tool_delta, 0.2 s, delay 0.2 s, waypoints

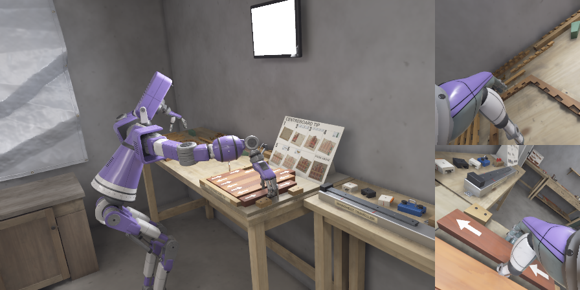R 164 657 1432, -4 99 10, 49 11 -86, 54, tips 15 12 124, 21 81 126, 4 81 125, -13 82 121. L -336 551 2374, 0 100 0, -87 0 -49, 96, tips 15 12 123, 21 -106 124, 4 -106 125, -13 -107 122. Base. Camera 703, -3 28 96, 99 10 0

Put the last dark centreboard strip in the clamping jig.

R499485496511499500502t500499501i500500500m500500500r500500500 L500500501 B500500500
